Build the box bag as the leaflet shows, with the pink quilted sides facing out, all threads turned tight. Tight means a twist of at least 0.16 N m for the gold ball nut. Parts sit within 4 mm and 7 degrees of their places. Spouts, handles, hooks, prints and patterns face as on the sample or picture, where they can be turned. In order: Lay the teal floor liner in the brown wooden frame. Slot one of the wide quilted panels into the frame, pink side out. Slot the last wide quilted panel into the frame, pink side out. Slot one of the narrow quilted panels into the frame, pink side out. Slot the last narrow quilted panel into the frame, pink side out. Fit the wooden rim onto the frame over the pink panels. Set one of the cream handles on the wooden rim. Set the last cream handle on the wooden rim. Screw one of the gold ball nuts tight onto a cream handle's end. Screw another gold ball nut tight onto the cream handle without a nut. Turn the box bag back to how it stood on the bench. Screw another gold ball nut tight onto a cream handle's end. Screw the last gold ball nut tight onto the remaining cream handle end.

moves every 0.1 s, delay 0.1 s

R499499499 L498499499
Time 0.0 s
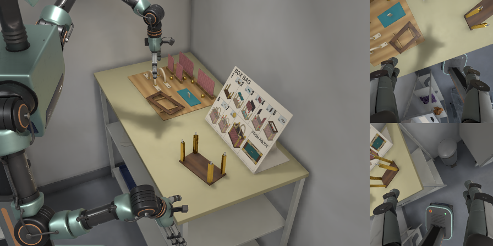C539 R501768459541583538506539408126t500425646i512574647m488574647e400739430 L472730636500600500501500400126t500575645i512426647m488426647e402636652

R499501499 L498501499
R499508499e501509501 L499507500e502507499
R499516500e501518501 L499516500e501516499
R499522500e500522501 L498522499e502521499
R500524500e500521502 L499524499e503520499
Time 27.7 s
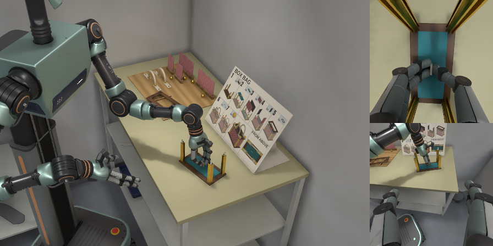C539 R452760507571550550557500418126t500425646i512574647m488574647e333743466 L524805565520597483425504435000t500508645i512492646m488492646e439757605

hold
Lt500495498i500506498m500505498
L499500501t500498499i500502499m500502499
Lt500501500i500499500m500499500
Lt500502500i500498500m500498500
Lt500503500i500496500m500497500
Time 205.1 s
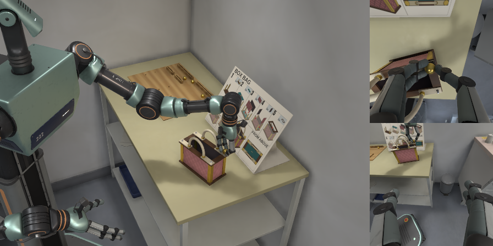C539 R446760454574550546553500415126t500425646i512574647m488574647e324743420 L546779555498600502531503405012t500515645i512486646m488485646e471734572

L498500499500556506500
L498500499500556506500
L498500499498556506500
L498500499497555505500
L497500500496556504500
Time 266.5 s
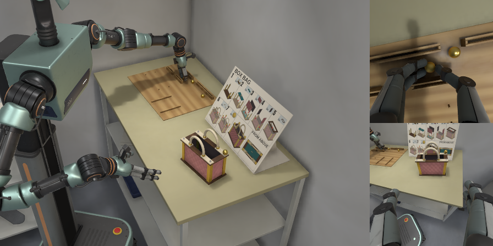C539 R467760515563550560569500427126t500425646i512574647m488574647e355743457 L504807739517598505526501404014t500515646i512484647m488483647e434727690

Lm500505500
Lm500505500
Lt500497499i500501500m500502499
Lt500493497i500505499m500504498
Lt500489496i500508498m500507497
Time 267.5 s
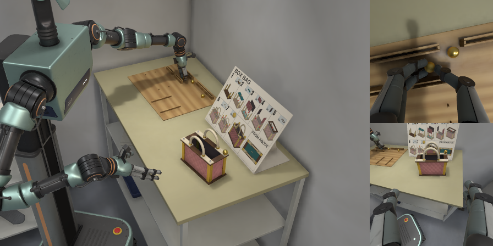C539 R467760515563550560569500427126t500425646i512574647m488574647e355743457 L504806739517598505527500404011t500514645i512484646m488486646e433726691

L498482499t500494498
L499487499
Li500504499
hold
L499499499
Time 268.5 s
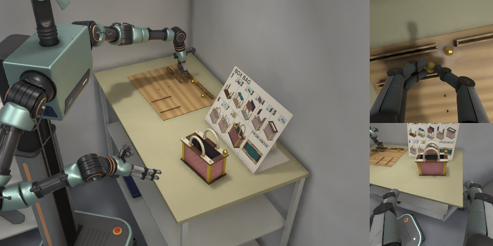C539 R467760515563550560569500427126t500425646i512574647m488574647e355743457 L504799738516599505528500404012t500514645i512484646m488486646e428722695

L501485470500494502500
L500482461500492502500
L500482455500490502500
L499482453499490502500t500492497i500506498m500507498
L499482454499490502500t500493497i500505498m500506498
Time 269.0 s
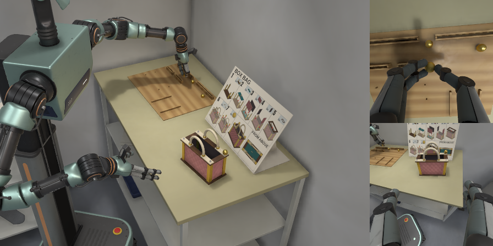C539 R467760515563550560569500427126t500425646i512574647m488574647e355743457 L505792722512599507539502408012t500514645i512484646m488486646e422716699

L499484457499491502500t500492497i500506498m500507498
L498486464500492501500t500493497i500505498m500506498
L498489475500495500500t500494497
L498493485500497500500
L498496493
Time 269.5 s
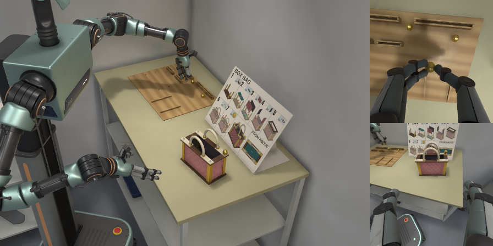C539 R467760515563550560569500427126t500425646i512574647m488574647e355743457 L504785702509599509552503415012t500514645i512485646m488486646e421712701

hold
L499499500499500500500
hold
hold
hold
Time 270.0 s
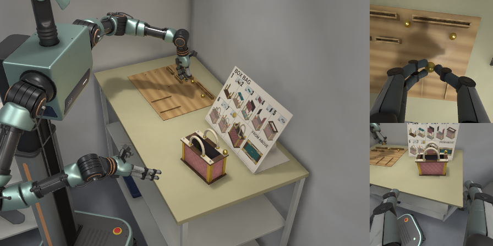C539 R467760515563550560569500427126t500425646i512574647m488574647e355743457 L504784700508599508553502416012t500514645i512485646m488486646e421712701

B500493496
B501480490
B502466484
B503454478
B503446473
L498497497501500500500 B502439469
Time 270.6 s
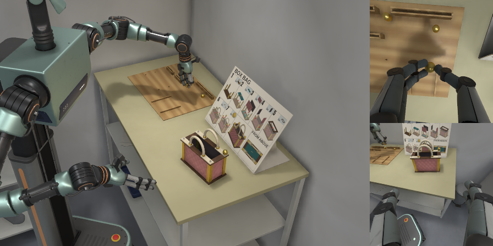C539 R462760494566550556565500424126t500425646i512574647m488574647e345742438 L509784677509599507549502413012t500514645i512485646m488486646e427711679

B502438469
B502439470
B502445472
B502453476
B502463481
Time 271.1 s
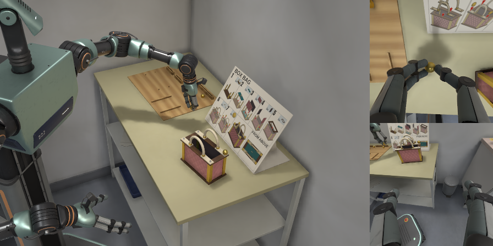C539 R448760456571550549557501418126t500425646i512574647m488574647e328743417 L513784633509599507540503408012t500514645i512485646m488486646e432712648

B501476487
B501489494
hold
hold
hold
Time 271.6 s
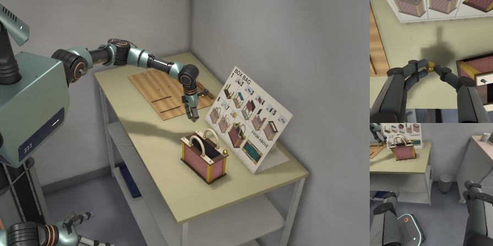C539 R441760442573550546553501415126t500425646i512574647m488574647e320743407 L514784616510599507536503407012t500514645i512485646m488486646e433712634

hold
hold
hold
hold
hold
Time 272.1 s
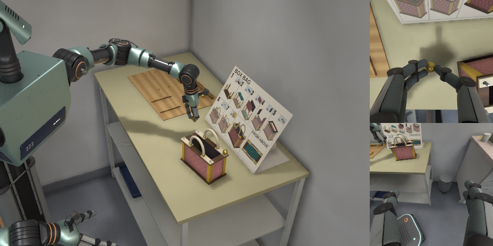C539 R442760442573550546553500415126t500425646i512574647m488574647e321743407 L514784617510599507536503407012t500514645i512485646m488486646e433712634

hold
L498497495500499500500
L495494488500497500500
L492489479501495500500
L489485470501492500500
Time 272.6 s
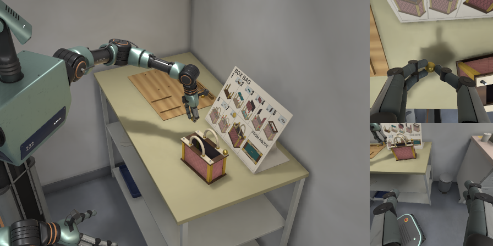C539 R442760443573550546553500415126t500425646i512574647m488574647e321743407 L513783614509599507539503408012t500514645i512485646m488486646e433712634

L486482462501490499500
L484481458501489499500
L485485455500489498500
L487488452499490497500
L490491456499491497500
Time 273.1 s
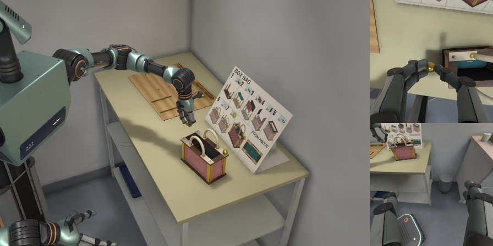C539 R442760443573550546553500415126t500425646i512574647m488574647e321743407 L507775595510599510553503416012t500514645i512485646m488486646e434719631

L492492462500492497500
L494494474500494498500
L495496484500496499500
L497497493500498499500
Lt500494498
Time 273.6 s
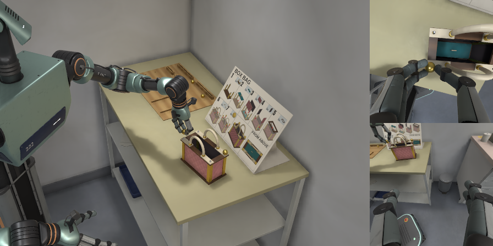C539 R442760442573550546553500415126t500425646i512574647m488574647e321743407 L504772577513599511564500423012t500514645i512485646m488486646e436739616

hold
hold
hold
hold
L499500500
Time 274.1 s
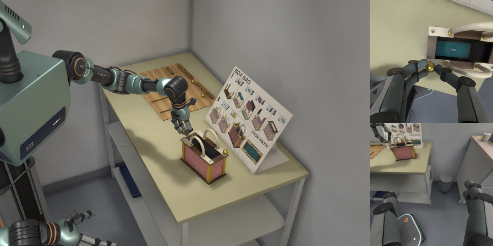C539 R442760442573550546553500415126t500425646i512574647m488574647e321743407 L504772577514598511564500424012t500515645i512485646m488486646e436739616

L498501501
hold
hold
L499499500
hold
L499501500500499500500
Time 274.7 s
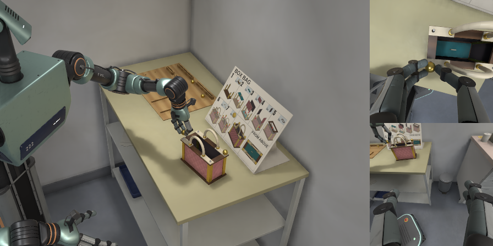C539 R442760442573550546553500415126t500425646i512574647m488574647e321743407 L504772577514598511564500423012t500515645i512485646m488486646e435739617

L499505500500497500500
L498508500500497500500
L498508500500497500500
L499507500
L499506500500499500500
